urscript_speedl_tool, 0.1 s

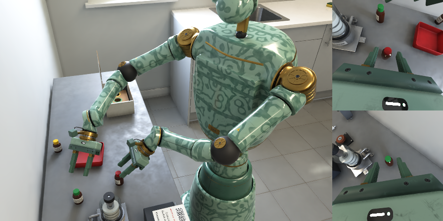R -329 825 753, -21 67 -72, -96 1 29, 50. L -176 868 803, -72 67 -19, -25 1 97, 50. Base. Camera 1705, 0 58 81, 100 0 0

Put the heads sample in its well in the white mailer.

speedl(in_tool([0.000, 0.000, 0.000, 0.00, 0.00, 0.00]), a=5) # right
rq_move(139) # right
speedl(in_tool([-0.005, 0.003, 0.068, 0.00, 0.00, 0.00]), a=5) # left
rq_move(139) # left
set_base([0.000, 0.000, 0.00])
